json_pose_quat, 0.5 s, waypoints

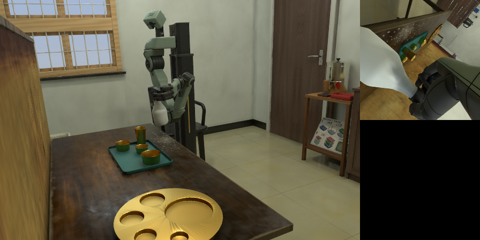R 188 487 931, 100 -6 -7, 5 98 -21, 35, tips 20 27 149, 31 88 150, 9 75 150, -13 48 73. Base. Camera 482 2033 1185, -26 -93 -25, -96 28 -5
{"arm": {"position": [0.188, 0.487, 0.931], "rotation": [0.677, -0.054, 0.729, -0.091], "gripper": 0.035, "thumb": [0.020, 0.027, 0.149], "index": [0.031, 0.088, 0.150], "middle": [0.009, 0.075, 0.150], "ring": [-0.013, 0.048, 0.073]}, "base": [0.000, 0.000, 0.000]}

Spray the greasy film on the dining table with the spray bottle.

{"arm": {"position": [0.186, 0.497, 0.931], "rotation": [0.675, -0.057, 0.730, -0.089], "gripper": 0.020, "thumb": [0.019, 0.033, 0.148], "index": [0.031, 0.084, 0.150], "middle": [0.008, 0.073, 0.149], "ring": [-0.013, 0.049, 0.075]}}
